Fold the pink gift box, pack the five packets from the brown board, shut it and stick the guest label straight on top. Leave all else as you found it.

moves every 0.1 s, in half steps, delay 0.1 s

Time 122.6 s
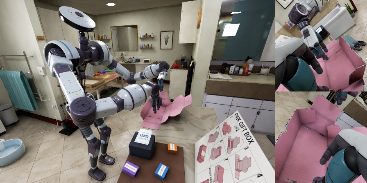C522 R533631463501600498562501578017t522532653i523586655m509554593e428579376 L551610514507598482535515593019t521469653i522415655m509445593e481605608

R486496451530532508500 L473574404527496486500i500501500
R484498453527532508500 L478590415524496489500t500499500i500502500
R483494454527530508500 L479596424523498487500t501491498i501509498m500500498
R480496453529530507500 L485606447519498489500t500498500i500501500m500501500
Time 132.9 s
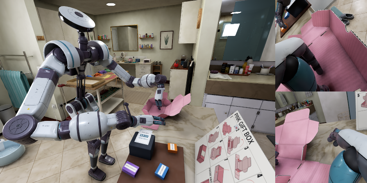C522 R514631428523564573597493476119t521456631i530660631m505660631e367591363 L546641494519598506531488594016t521467653i523417655m509446593e479612596

R533514502496490501500t500512510i500492508m500493508
R551518506494484502500t500511509i500489510m500490510
R559520508492482503500t500509506i500489509m500489509
R557520509492480503500t500508505i500489508m500489508
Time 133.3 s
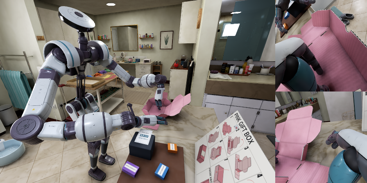C522 R520634429517567573598493483119t521467640i530650640m505651641e374593364 L546641494519598506531488594016t521467653i523417655m509446593e479612596

R556518507492480503500t500506504i500494504m500494504
R556518510492482503500t500504502i500495503m500496503 Li497467500
R555518513491484501500t500497499i500497501m500498500
R550518524491486501500t500491495i500500501m500499501
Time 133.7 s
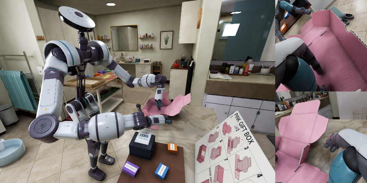C522 R531637432505571570600494499119t521474645i530641646m506642647e392596370 L546641494519598506531488594016t521467653i523417655m509446593e479612596

R543514534494490502500t500495497i500500501m500499501
R535512544t500503501e544502518
R528512551t500505502
R517508554t500505502
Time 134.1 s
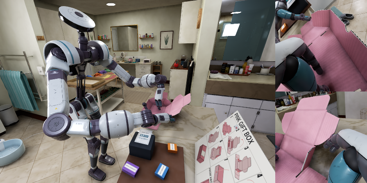C522 R537639439501573568600495504119t521472644i529640647m506641648e400597374 L546641494519598506532488594016t521467653i523417655m509446593e479612596

R506506554t500507503i501495502m500497501
R486504551499502498500t500514504i502490503m500494501
R466504545499502496500t500499500i503502499m500501500 Li497472500
R451502538499504496500i504508497 Li497473500
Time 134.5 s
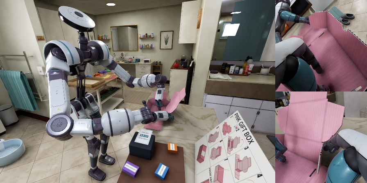C522 R535640449504573569600494500119t521482647i527634649m506638649e399599375 L546641494520598506531488594018t521467653i522412655m509446593e479612596

R445502533499504496500t500493498i504509497 Li498474500
R453506530508506494500i505504499 Li498476500
R472510527520510491500 Li498477500
R488512521529514490500i506496502e457532515 Li498478501
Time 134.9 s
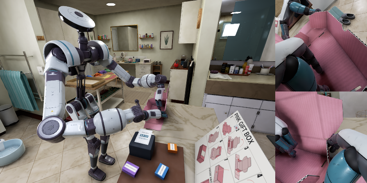C522 R527640454511570571599491494119t521475645i528647644m506641648e391601374 L546641494520598505531489594018t521467653i522412655m509446593e479612596

R494512519532514490500i505494503 Li498478501
R496512519528518491500i504492504e459546536 Li498479501
R498510526520526491500i503490505e449570564 Li498480502
R499506527513530494500i502489505m501499500 Li498481502
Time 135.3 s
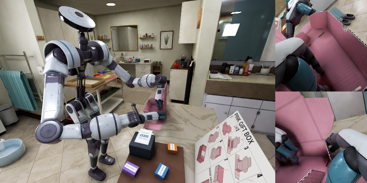C522 R527641457525554580597487479119t521475645i532647644m505642648e383608379 L546641494519598505531489594018t521467653i522412655m509446593e479612596

R501500523511528502500i501488505 Li498482502
R505490514514520513500i501487505m501498500
R509480503517510525500t501499500i500490504 Li498482501
R509476499515502526500t502503501i498494502 Li499483501
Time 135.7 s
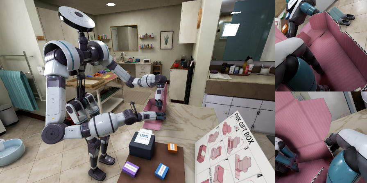C522 R527639461537549579592494461119t520474645i532643646m506641648e374623395 L546641494519598505531489594018t521467653i522413656m509446593e479612596

R508484497509500516500t502508503i498495502m500497501 Li499484501
Rt502513504i499496502m500496501 L497520499t500502500i499482500
L497480502
R502500499500500500500t501505502i500496502m500495501 L496434501i499484500
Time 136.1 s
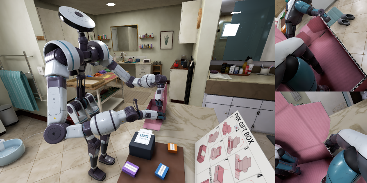C522 R528637461532547582592505461119t521481647i530639647m506640648e377624396 L546640494519598506531488594020t521468653i522410656m509446593e479612596

R500500500t499501501 L498392501i500500499e533470492
Rt499499500i500498501m499497502 L497384509500500500500i501514499
Ri501500500m499499501 L501396526493500505500i501515499
Rt499499500i501501500m500499501 L511412551485502510500i501511500
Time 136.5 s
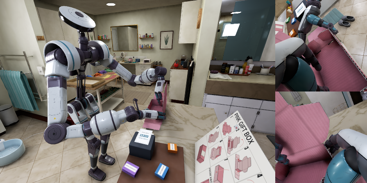C522 R528636460532547582592505461119t521481648i530637648m506637649e377624396 L545620495520598507531487594023t521469653i522407655m509446593e485607595

L521436580476504514500
Rt499498499m500500501 L528462600468504517500
Rt500498499i500499501 L532478609465504519500e460506559
L530486608463504521500e460510547
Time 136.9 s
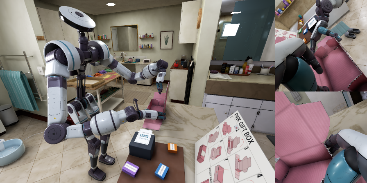C522 R528636461532547582592505461119t520478647i531639648m506638650e377623396 L550607512510598486534510594019t521470653i523414655m509446593e482603607

L530500603464504518500e463512538
Ri499499500 L530516601464504518500
Rt501500500m500501500 L532530599465504519500
L531540595465504519500
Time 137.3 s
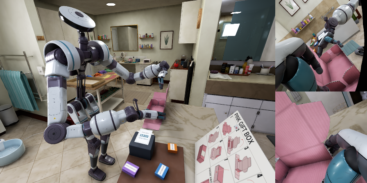C522 R528636460532547582592505461119t521477646i530640648m506638650e377623396 L554606529499593464534534587019t521470653i523414655m509446593e477605613

L526560579465504519500
R500504500 L517580554467502515500
L504604519471502515500
L495600496479502512500
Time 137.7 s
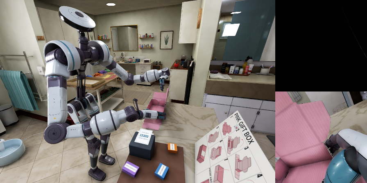C522 R528636461532547582592505461119t521477646i530640648m506639650e377623396 L558617542488581443530558576019t521470653i523414655m509446593e473609612

L493564490
L497526495498500501500i500499500
Rt500499500
hold
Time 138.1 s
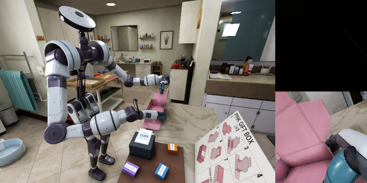C522 R528636460532547582592505461119t521477646i530641647m506639650e377623396 L557628540484576437529565571019t521469653i523415655m509446593e470613608

hold
Rt500501500
R498502501
R497500502 L499502503
hold
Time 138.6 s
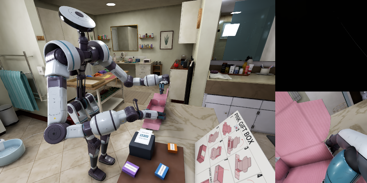C522 R528637461532547582592505461119t521476646i530640647m506639650e377623396 L557628540484576437529564571019t521469653i523415655m509446593e470613608

hold
hold
L496498537498496501500
L494500569497492502500
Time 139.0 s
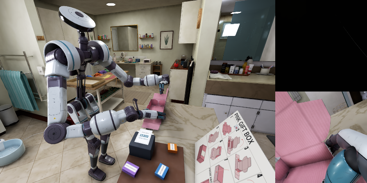C522 R528636461532547582592505461119t521476646i530640647m506639650e376624396 L557628540484576437528564571019t521469653i523415655m509446593e470613608

L498524572
L503552544497496499500
L506570520
L505568507
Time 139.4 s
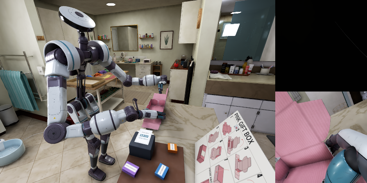C522 R528636461532547582592505461119t521476646i530640647m506639650e376624396 L557634552487575435525566571019t521469653i523415655m509446593e467613612

L496546483
L487522463
L482494452
L483472454
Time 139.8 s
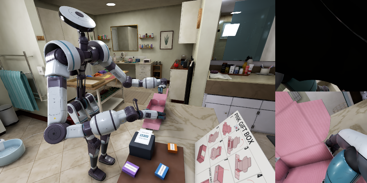C522 R528636461532547582592505461119t521476646i530640647m506639650e377624396 L555642547487575435525566571019t521469653i523415655m509446593e465616609

L483452458502500499500
L484442460503500501500
L483440454504500499500
L481444445506500498500
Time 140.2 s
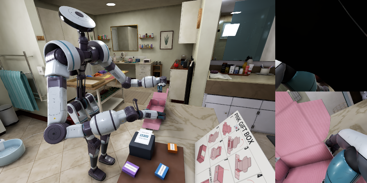C522 R528636461532547582592505461119t521476646i530640647m506639650e377624396 L552631538487577437525564573019t521469653i523415655m509446593e463618609

L477452435508500497500
L474462430508500497500
L472472424506500498500e499508488
L474484423505500497500
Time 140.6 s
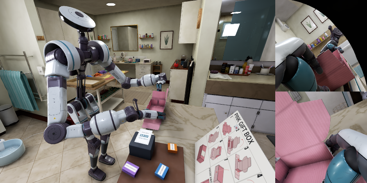C522 R528636461532547582592505461119t521476646i530640647m506639650e376624396 L547623525489581442527559576019t521469653i523415655m509446593e463619607

L477502428503500498500
L483516436
L486532451500500500500i499499500
L489542464503500498500
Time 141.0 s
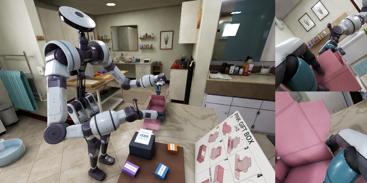C522 R528636461532547582592505461119t521476646i529641647m506639650e376624396 L544624513489582444527557577018t521469653i523417654m509446593e463620604

L492542474515500494500
L495534482529500490500i499497501
L495528486537500487500
L496528491539498486500t500498500
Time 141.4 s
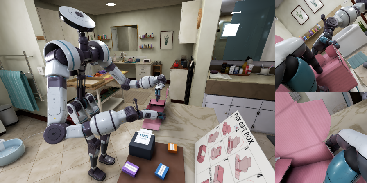C522 R528636461532547582592505461119t521476646i529641647m506639650e376624396 L543631509493589454530545584020t521469653i522413655m509446593e463621602

L498524494537498487500i500503499
L501518502533500487500t500494499i501510498m500500499
L502512506529500490500m500500497
L503512508528500491500t500496499i501507499m500500497
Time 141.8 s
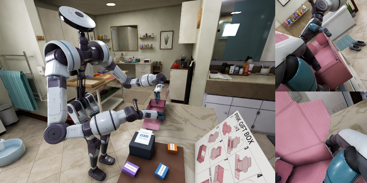C522 R528636461532547582592505461119t521476646i530640647m506639650e376624396 L543635509501597477533522592014t521465653i523416654m509446592e467617605

L502508506518500495500t501497499i501505499m500500498
L502506503508500497500t501496499i501506499
Lt500496499i501506499m500500498
Lt500496500i501506499m500500498
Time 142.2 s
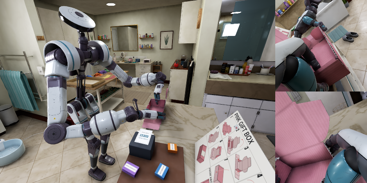C522 R528637461532547582592505461119t521476646i530640647m506639650e376624396 L543636510505599487533510594008t522461652i523421654m509445588e470614606

Lt500496499i501507498m500500498
Lt500495499i501507498
Lt500494499i501508499m500500499
Lt500494499i501507499
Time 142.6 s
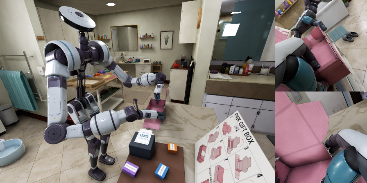C522 R528636461532547582592505461119t521476646i530640648m506639650e377624396 L543637510505599487533510594003t522458651i524425653m509445586e470614606

Lt500492498i501508498m500500499
Lt501490497i502510497
Lt501489497i502511497m500500499
Lt501489497i502512497m500500499
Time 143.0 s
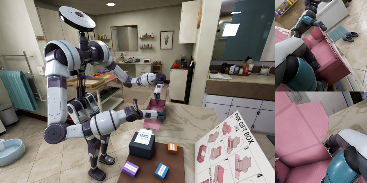C522 R528636461532547582592505461119t521476646i530640648m506639650e377624396 L543637510505599487533510594000t522456651i524426653m509445585e470614607

Lt501488496i502513496m500500499
Lt501486496i502514495m500500499
Lt501485496i502515495m500500499
Lt501484495i502515495m500500499
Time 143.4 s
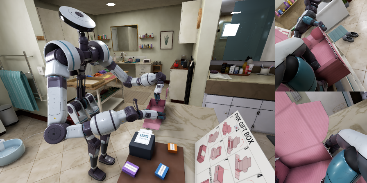C522 R528636461532547582592505461119t521476646i530640648m506639650e376624396 L543637510505599487533510594000t523454651i525430653m509445583e470614607

Lt501485495i502514495m500500499
L500500500t502483494i503516494m500500499
Lt502482494i503517494m500500498
Lt502481493i503518493
hold
Lt502479492i504520492m500499499
hold
Lt503477491i504522491
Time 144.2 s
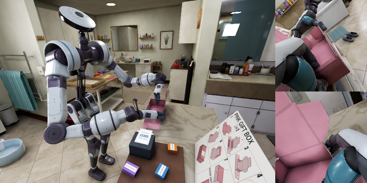C522 R528636461532547582592505461119t521476646i530640648m506639650e376624396 L543637510505599487533510594000t523453652i526430654m509444580e470614607

L499504498t501479492i502520492m500500499
L497512499t501483494i501517493
L497520499t500486495i500514495m500500499
L500528500t501488496i502512496
L502536499t502489497i502511497
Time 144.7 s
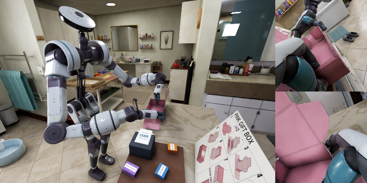C522 R528636461532547582592505461119t521476646i530640648m506639650e377624396 L543637510505599487533511594000t522453652i525430654m509444579e470614607

L502540499t501490497i502511496
L502542499t500490497
L500542500i501509497m500501502
L501540502t500490497
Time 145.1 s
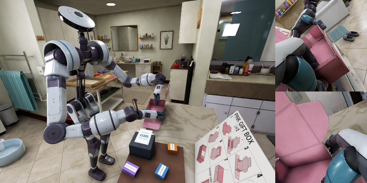C522 R527636461532547582592505461119t521477646i530640648m506639650e376624396 L543638510506599487533511594000t522455652i525431653m509443576e469615607

hold
Li501507498
Rt500499499i500501499m500503497
R504496495t500498499i500502499 Lt501486496i502511496
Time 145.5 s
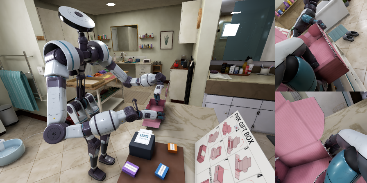C522 R527637461532547582592505461119t521477646i530639648m506639650e376624396 L543639510506599487533510594000t522455652i525431653m509444575e469615607

R496494473t503494497i500505497m500506496 Lt502477491i504520491m500501505
R488490450t500493496i500508494m500508494 Lt502475490i504522490m500501504
R479484434498500497500t500494497i500506495 Lt503474490i504522490
R470478431496502491500t499497497m500503497 L500534500t502482494i503516494m500500503
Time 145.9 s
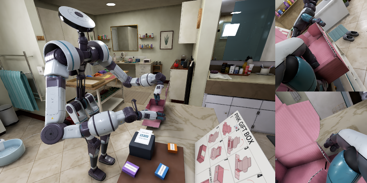C522 R525636456532547582592505461119t523471643i530644644m506645645e374622393 L543639510507599487533511594000t522455652i525431653m509444575e469615607

R457470430493504483500t499499499 L500518500t500495498i499505498m500500502
R448464431490504478500 L500504500t499500500i495500500m500500501
R443458432487506475500 L502502499t500501500i498499500
R445462438490504475500
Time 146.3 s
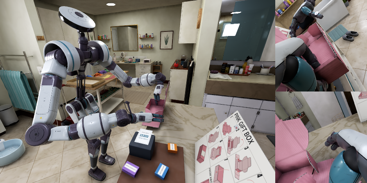C522 R517630442539548579591494459119t521469641i530648642m506648642e362615384 L543638510506599487533510594000t522456652i526430654m509443575e469615607

R462476463494502485500 Lt500500499i499499499
R487492485 Lt500503500i499496500m500501502
Lt500508500i498490500m500503505
L501496502t500510501i498490501m500504511
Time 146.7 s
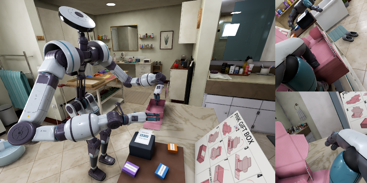C522 R510624434546547575589481458119t521468641i530648642m506648642e351608378 L543638510505599487533510594003t522459652i525428653m509444576e470615607

L500466500504500499500t500506501i498493501m499501516
L498434497509500499500i499497501m499499515
L498412489511500495500m500498507e538474488
L497420478513498494500i500499500
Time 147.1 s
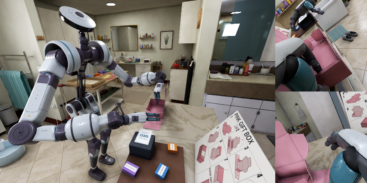C522 R511624434546547575589482458119t521468641i530648642m506648642e352608378 L543631510506599490533508594015t521467653i523418655m508447592e473612607

L495452443519494489500
L495492416523490484500m500500499
L497542417520490484500
L501576441514494488500
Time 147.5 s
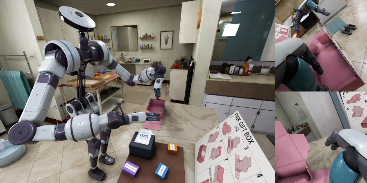C522 R510625434546547575589482458119t521468641i530648642m506648642e352608378 L543621501514599502530494595016t522467653i523417655m509446593e481609600

L504598471
L505600489
L503586501
L501562502
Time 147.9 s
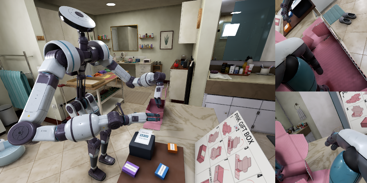C522 R510625434546547576589482458119t521468641i530648642m506648642e352608378 L544639493518598509527486595016t522467653i523417655m509446593e478613595

L498536501
hold
Li499495502
L500532507506500501500i499493502
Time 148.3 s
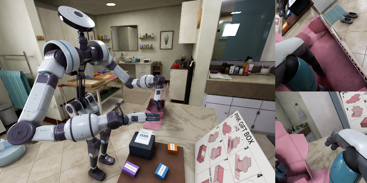C522 R510625434546547576589482458119t521468641i530648642m506648642e351608378 L544641492519598506526489596013t522467653i524422653m509446593e477614595

Li499491503
Li499490503
Li498489503
Li498489503
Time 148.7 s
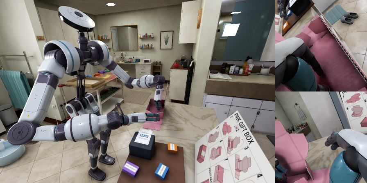C522 R510625434546547576589482458119t521468641i530648642m506648642e352608378 L543641492519598506526489596013t522467653i523421654m509446593e477614595

R509496499 Li498488503
Li498487503
L501534504i498486503
hold
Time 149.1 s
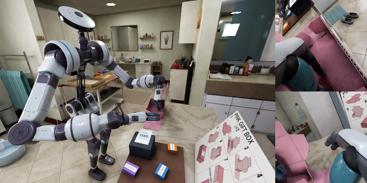C522 R510624434546547576589482458119t521468641i530648642m506648642e352608378 L543641493519598506526489596013t522467653i523421654m509446593e477614595

Li498485502
Li498484502
Li498483502
Rt500502502i498497503m500486503 Li498482503
Rt502507506i495491508m500447499
Rt501513509i493485510m502419473 Li498481503
Rt498516508i494484508m503431456
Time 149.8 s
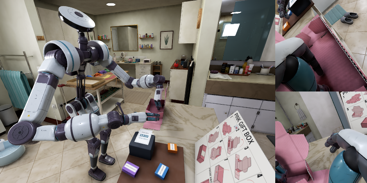C522 R510624434546547576589482458119t521470644i528645645m505626645e352608378 L544641493519598506526489596014t522467653i523420654m509446593e477614595

Rt500511505m506464457 Li498480502
Rt500506502m502489480
Rm500497492
Rm500499495 Li497479502
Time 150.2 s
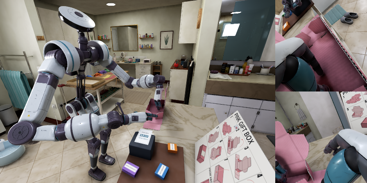C522 R510624434546547576589482458086t521486652i522628653m509556598e352608378 L544641493519598506526489596014t522467653i523419654m509446593e477614595

Rm500499496
Rt500503501i500499500 Li497478502
R510506500499498503500t500509502i500496501
R518514502496496508500t500512502i499494501 Li497478502
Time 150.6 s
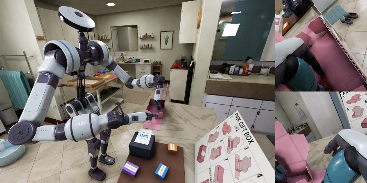C522 R510624434546547576589482458084t521487652i522627654m509555593e352608378 L544641493519598506526489596014t522467653i523419654m509446593e477614595

R527518503492494513500t500513501i499494500 Li497477502
R528520505491494516500t500511500i500494499
R527520503491494516500t500509499i500497498
R527520503491494516500t500509500i500498498 Li497477502
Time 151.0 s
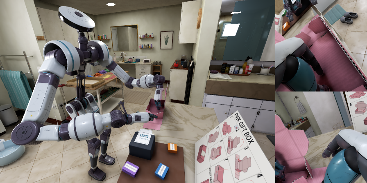C522 R514627435540553575591486461062t521502654i521614657m509554593e358608377 L544641493519598507526488596015t522467653i523418654m509446593e477614595

R528518505490494514500t500509500i500496499 Li497476502
R528520505490494514500t500510500i500493500
R526522509493494515500t500509500i500490500
R526520513494496512500t500502500i500490500 Li497475502
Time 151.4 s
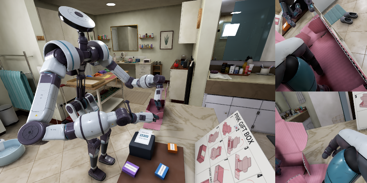C522 R518631437530562573594494466045t521515653i521607655m509554593e368608376 L544641493519598507526488596015t522467653i523418654m509446593e477614595

R525520522495496511500t500502500i500496500
R524522532496496508500t500502500i500496500
R525522536496498505500t500501500i500497500 Li497474502
R524524539496498505500t500511499i501487499m500500497
